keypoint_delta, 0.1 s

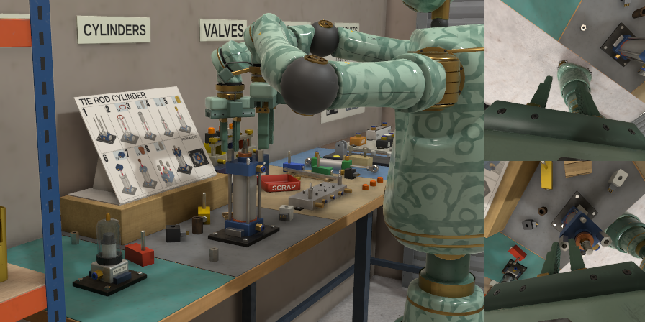R -28 278 1573, 0 100 0, 94 0 35, 17. L 50 221 1321, 0 100 1, 21 -1 98, 44. Base. Camera 506, 0 20 98, 100 0 0

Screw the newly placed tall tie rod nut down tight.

R501500500487499494515499506 L501500500 B500500500
